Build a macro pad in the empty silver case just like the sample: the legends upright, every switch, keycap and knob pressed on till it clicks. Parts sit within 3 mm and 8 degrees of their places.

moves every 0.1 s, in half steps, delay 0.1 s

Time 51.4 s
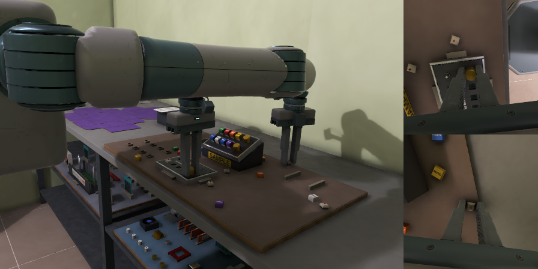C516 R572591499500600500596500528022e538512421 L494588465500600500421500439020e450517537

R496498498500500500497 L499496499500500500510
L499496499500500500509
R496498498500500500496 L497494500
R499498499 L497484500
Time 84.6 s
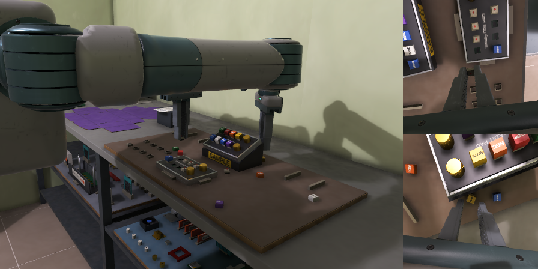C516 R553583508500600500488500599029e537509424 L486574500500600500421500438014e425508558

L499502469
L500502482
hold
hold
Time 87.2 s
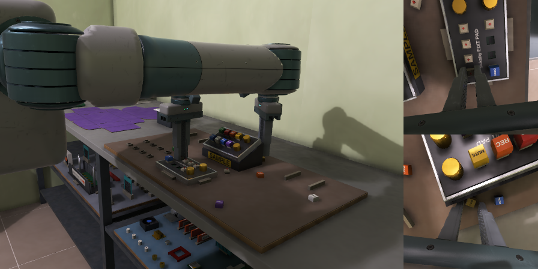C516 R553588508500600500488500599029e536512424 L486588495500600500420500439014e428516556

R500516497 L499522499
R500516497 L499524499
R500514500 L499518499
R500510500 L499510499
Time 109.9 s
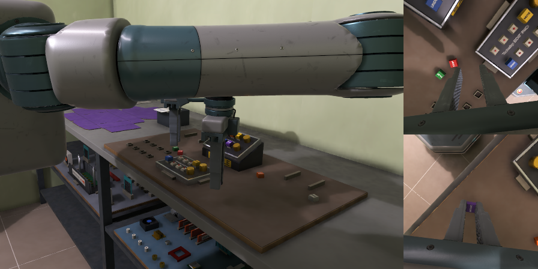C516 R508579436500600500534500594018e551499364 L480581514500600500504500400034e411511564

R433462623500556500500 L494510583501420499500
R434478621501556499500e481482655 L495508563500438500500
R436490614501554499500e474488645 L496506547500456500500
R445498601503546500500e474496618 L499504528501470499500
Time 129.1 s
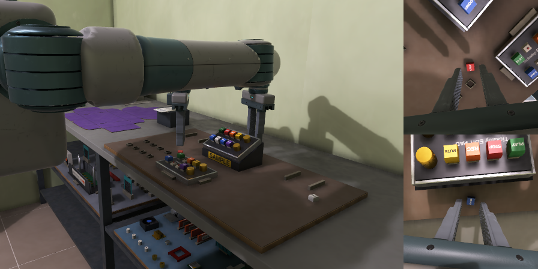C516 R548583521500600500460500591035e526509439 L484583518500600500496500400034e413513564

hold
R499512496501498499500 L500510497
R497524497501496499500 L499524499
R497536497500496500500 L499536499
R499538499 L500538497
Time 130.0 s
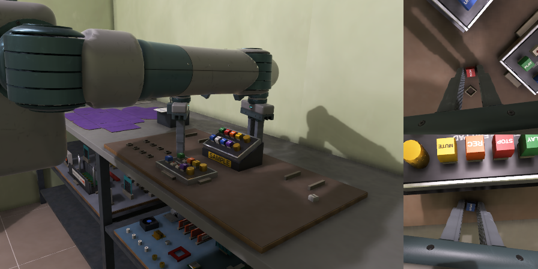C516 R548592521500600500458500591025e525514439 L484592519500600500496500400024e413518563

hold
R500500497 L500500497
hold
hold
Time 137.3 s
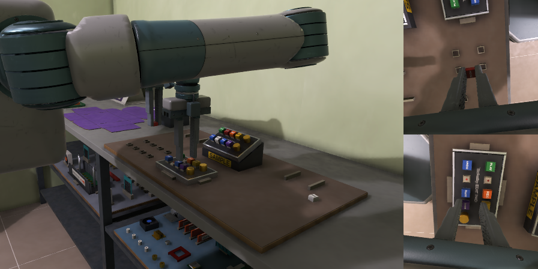C516 R495579473500600500590500544035e545495403 L466568515500600500420500439017e403505567

R607492449500622500500 L578516411e614506456
R604496452500624500500e520496409 L575518413e607512452
R603500450500626500500e516502413 L569522419e597514450
R604498452500626500500e511498420 L562518428
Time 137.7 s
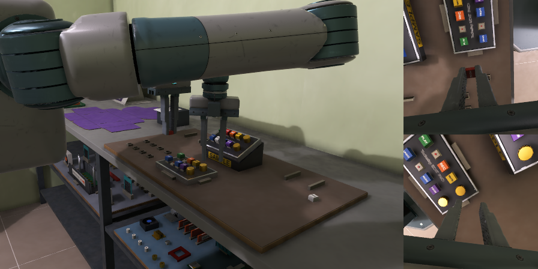C516 R513578464500600500597501475035e549494387 L479572501500600500421500439017e422506559

R603500453500626500500e510504424 L551516440
R603502453499626499500e506504432 L538514455
R603502453499626499500e505506434 L527510467
R603504453499626499500e503508438 L517506480
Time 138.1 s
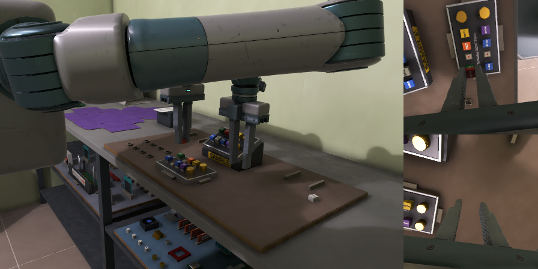C516 R532579456499600500554501416035e551494374 L488574491500600500420500439017e432507553

R601506454500626497500e501506445 L509502486
R601508454499626499500e500504452
R601508454499624499500
R599508454500620500500
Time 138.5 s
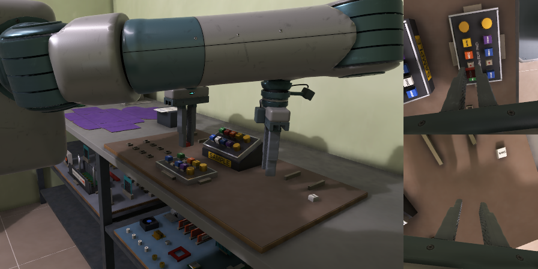C516 R549580448499600500482500402035e551495364 L490575489500600500421500439017e434508552

R591510458501614499500
R578510462500600497500
R567508469499584499500
R551506476499564499500
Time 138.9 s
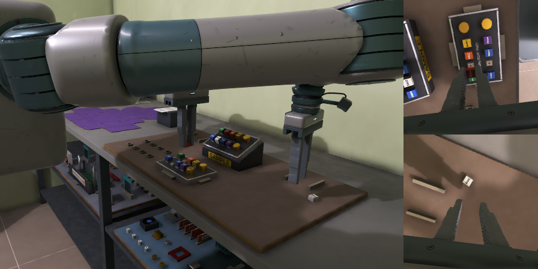C516 R565582441500600500426500433035e551497358 L490575488500600500420500439017e434508552

R536504483500548500500
R522502488499532499500
R513500494500520497500 L497500500
R504500496
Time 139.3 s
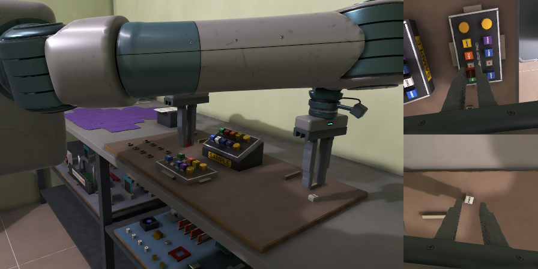C516 R572583438499600500410500456035e551498357 L490575488500600500420500439017e434508552

hold
R497498500500500500500
hold
hold
hold
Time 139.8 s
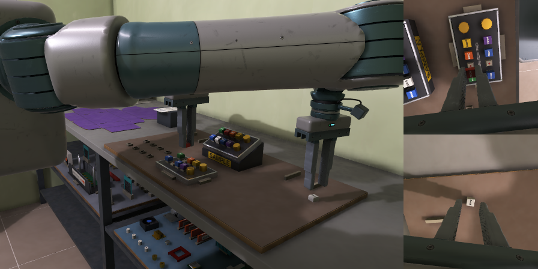C516 R572583438500600500409500458035e551498357 L490575488500600500420500439017e434508552

hold
L496498501
R496496504 L496498504
hold
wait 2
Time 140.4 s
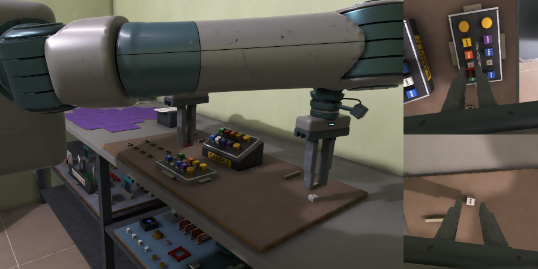C516 R572583439500600500409500458035e551498358 L490575489500600500420500439017e434508552

R497498500
hold
L497500500
L497510500
R497500500e501496510 L497522500
R497502500 L497534500
R497504500 L497540500
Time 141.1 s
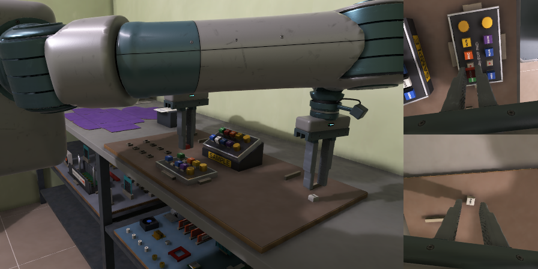C516 R572584439500600500409500458035e551497358 L490579489500600500420500439017e434510552

R497508500 L497538500
R497510500 L497530500
R497512500 L499520501
R497514500 L497516500
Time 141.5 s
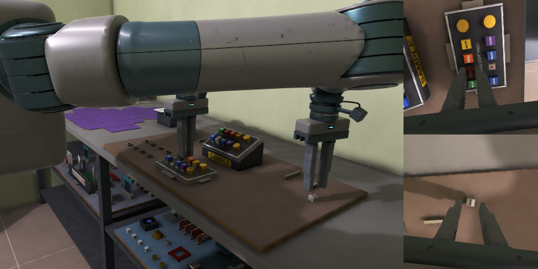C516 R572585439500600500409500458035e551498358 L490584489500600500420500439017e434514552

R497516500 L497514500
R497518500 L497514500
R499516501 L497514500
R499516501 L497516500
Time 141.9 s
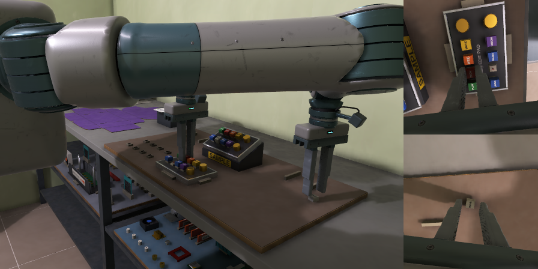C516 R572589439500600500409500458035e551500358 L490586489500600500420500439017e433515552

R499514501 L497522500
R500514500 L497524500
R500512500 L497518500
R500512500500500500490 L497512500
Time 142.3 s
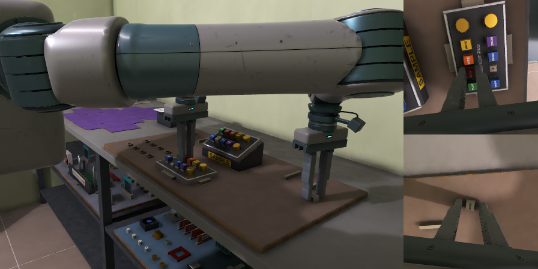C516 R572591438500600500409500458035e551501359 L490587489501600501420501439017e433516552

R499508501 L497506500
L497502500
L497500500
hold
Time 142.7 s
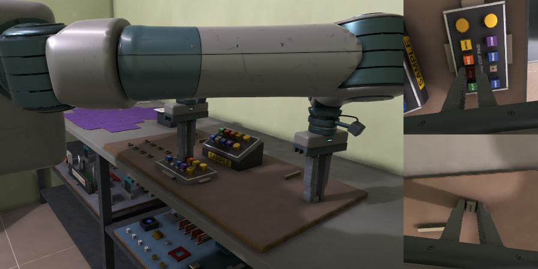C516 R572593439500600500409500458025e551502359 L490586489500600500420500439017e433515552

hold
R497498500
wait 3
R497498500500500500496 L499500499500500500510
L497500500500500500507
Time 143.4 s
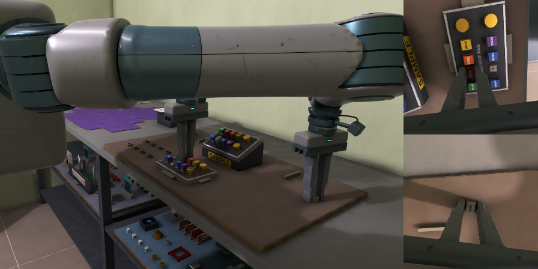C516 R572593439500600500409500458023e551502359 L490586489500600500420500439017e433515552

hold
hold
R497496500500500500497 L497496500
L497486500
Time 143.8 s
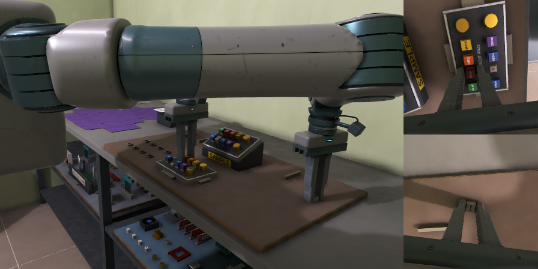C516 R572593439500600500409500458018e551502359 L490587489500600500420500439024e433516552

R499496501500500500495 L497470500
L490448507
R497496500500500500491 L481430517
R497484500500500500491 L461420540
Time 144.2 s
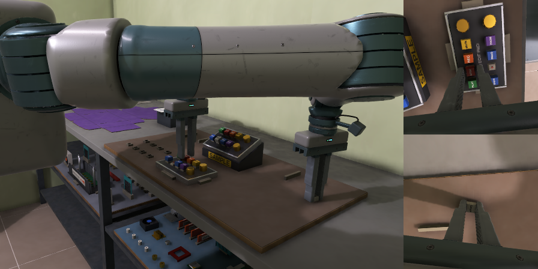C516 R572593439500600500409500458018e551502359 L489581489500600500420500439024e432511553

R496468501500500500491 L442420564500500500515e427448544
R483448508499494499500 L421432582
R464434517499486499500 L410446595
R435432529499460499500 L404464600
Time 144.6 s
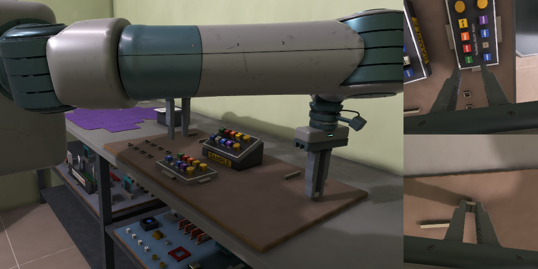C516 R571587439500600500410500456018e551499358 L480569500500600500420501439039e417504562

R413438541500432500500e499466525 L404476603
R400452547500408500500e499470538 L404488600
R396464548499394501500 L409496596
R396474548499388501500 L419502584
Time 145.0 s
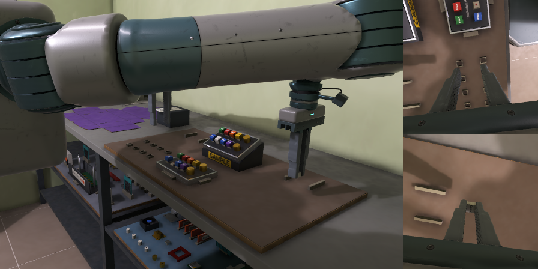C516 R557577446501600500434501425018e551493363 L464565517501600500420501439039e393503569

R396478548499386501500 L433504572
R396482548501386501500 L449506554
R397486547501384501500e498494561 L463506539
R397490547501384501500e495494572 L476504524
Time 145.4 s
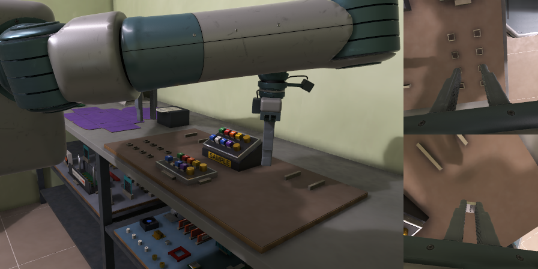C516 R539574455501600500496500400018e550492372 L453566529500600500420500440039e378505571

R396492548500384500500e493494576 L484502515
R396496548500386500500e492500580
R396496548500386500500e489502583
R396498548499386501500e487504584
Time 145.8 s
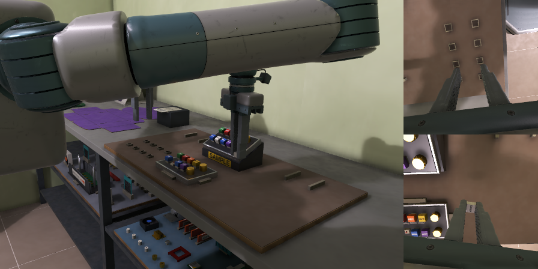C516 R522573463501600500560500420018e549491386 L450566532500600500420500439039e375505572

R394500547499386501500e483506588
R394502547499386501500e478508592
R394504547501386501500e476510589
R399504546501388501500
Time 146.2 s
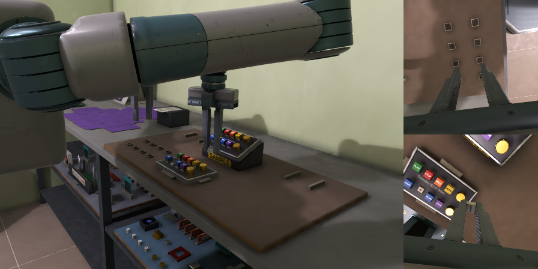C516 R504573472501600499597499475018e545491402 L450567532500600500420500439039e375505572

R406506542501394501500
R417506537500408500500
R429508532500422500500
R445506523500440500500
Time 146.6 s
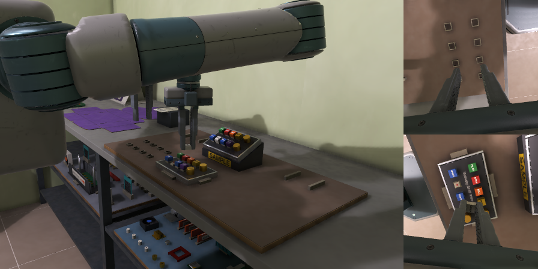C516 R488574479501600500594500535018e540493415 L450567532500600500420500439039e375505572

R459504518501454501500
R474502510501470501500
R483500505501482501500
hold
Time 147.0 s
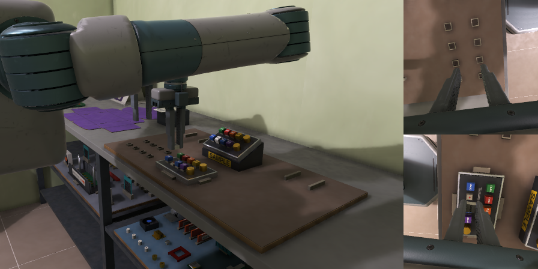C516 R482575482500600500581500558018e538495420 L450567532500600500420500439039e376505572

R496500498500496500500
hold
hold
hold
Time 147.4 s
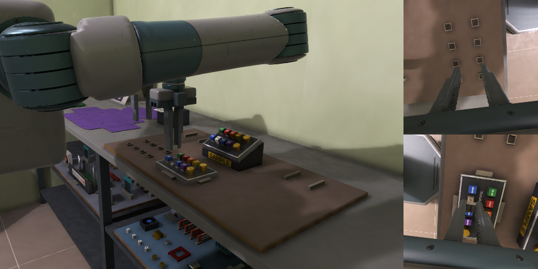C516 R481576483500600500580500560018e537495421 L450567532500600500420500439039e376505572

hold
hold
R500498497
R502498496 L502498496
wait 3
L499498496
hold
R499500496
R499508496
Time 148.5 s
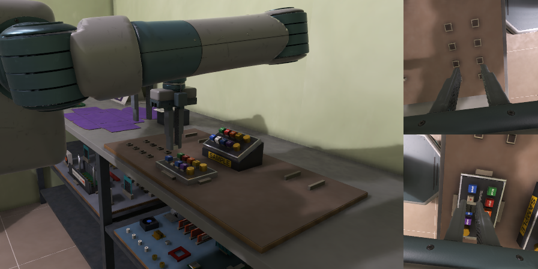C516 R481576482500600500580500560018e538495420 L450567532500600500420500439039e376505572

R499520496500498500500
R500532497
R500540497
R500538497
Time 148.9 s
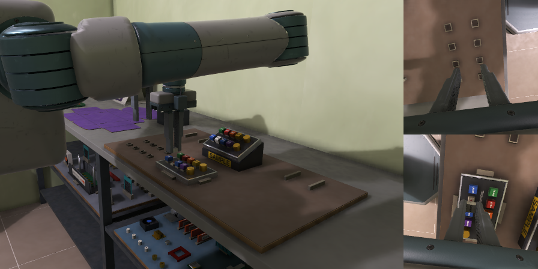C516 R481579482500600500579500561018e538498421 L450567532500600500420500439039e376505572

R500532497e501518501
R499524499
R499516499
R499514499
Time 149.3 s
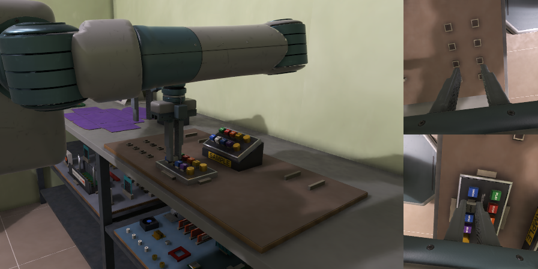C516 R481585482500600500579500561018e538501422 L450567532500600500420500439039e376505572

R500512497
R500514497
R500516497
R500520497
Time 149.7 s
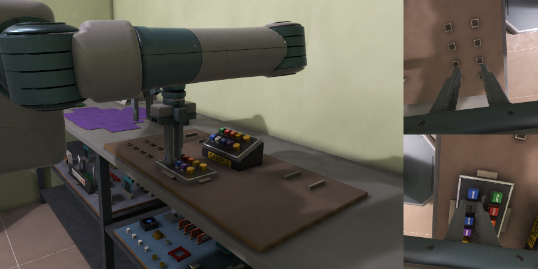C516 R481586482500600500579500561018e538501422 L450566532500600500420500439039e376505572

R500524497
R499520496
R499512496
R499506496
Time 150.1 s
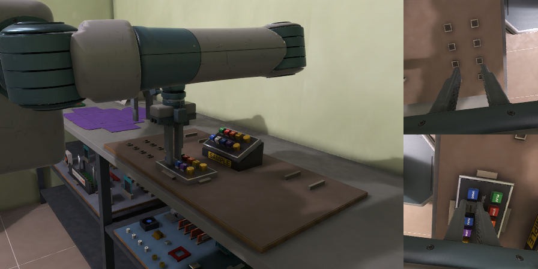C516 R481587482500600500579499561018e538502422 L450567532500600500420500439039e376505572

R499500496
hold
hold
hold
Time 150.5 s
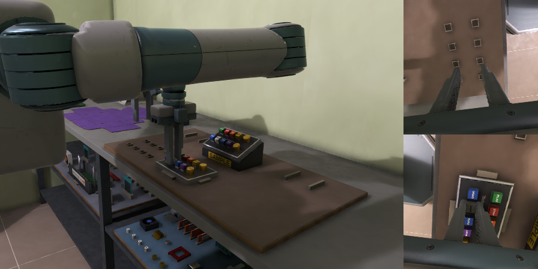C516 R481587482500600500579500561018e538502422 L450567532500600500420500439039e376505572

hold
R499500496500500500510
R499500496500500500507
hold
hold
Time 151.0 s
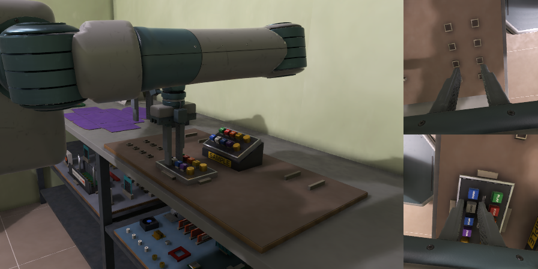C516 R481587482500600500579500561025e538502422 L450567532500600500420500439039e376505572

R500496497
R500486497
R500474497
R500452497
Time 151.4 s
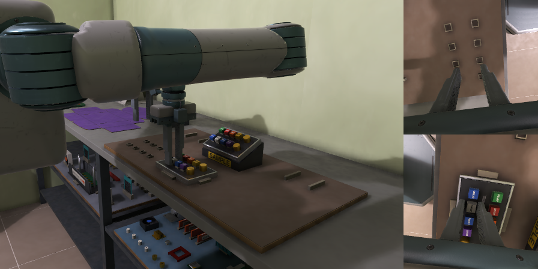C516 R481586482500600500579500561025e538501421 L450567532500600500420500439039e376505572

R500432497
R501410499
R503394497500500500540
R504396496500500500540e497434484
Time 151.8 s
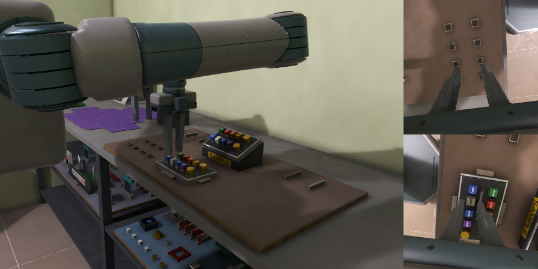C516 R481574482500600500579500561025e538492420 L450567532500600500420500439039e376505572

R507406496500500500540e497440484
R507426496500500500533e496454487
R509444498
R507464496
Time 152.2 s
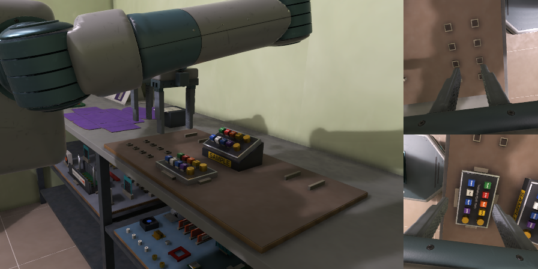C516 R483559482500600500579499561096e537483417 L450566532500600500420500439039e376505572

R507480496
R504490496
hold
hold
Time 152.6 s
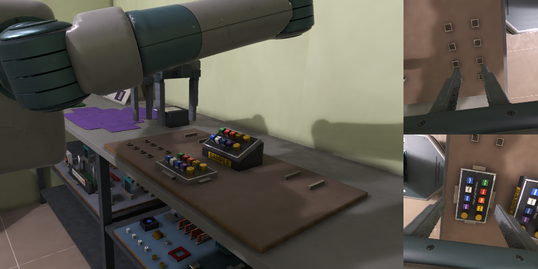C516 R484556482500600500579500561096e537482416 L450567532500600500420500439039e376505572

hold
hold
hold
hold
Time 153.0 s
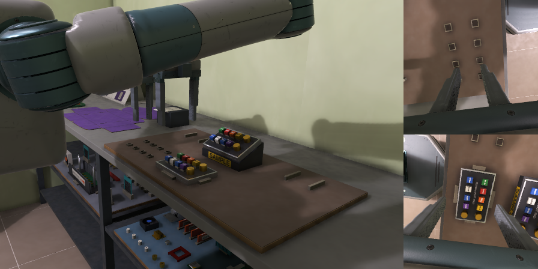C516 R484556482500600500579500561096e537482416 L450567532500600500420500439039e376505572

hold
hold
hold
hold
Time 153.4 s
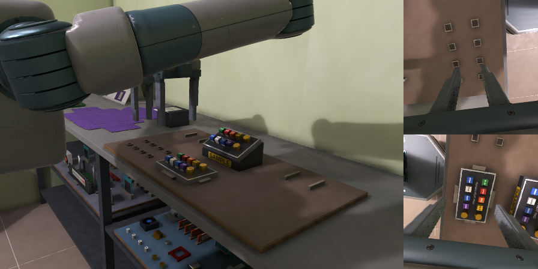C516 R484556482500600500579500561096e537482416 L450567532500600500420500439039e376505572

done
